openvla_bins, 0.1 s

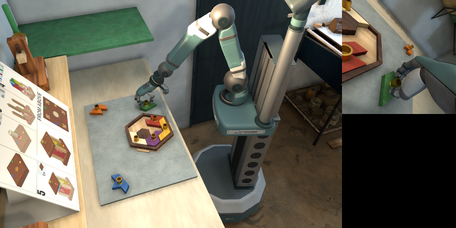R -133 -62 1462, 2 60 80, -99 10 -5, 30, tips 15 24 124, 24 69 125, 6 70 125. Base. Camera 1058, -1 -69 -72

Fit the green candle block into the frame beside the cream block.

128 128 128 128 128 128 75 128 130 128 128 126 128 128 126 128 128 128 128
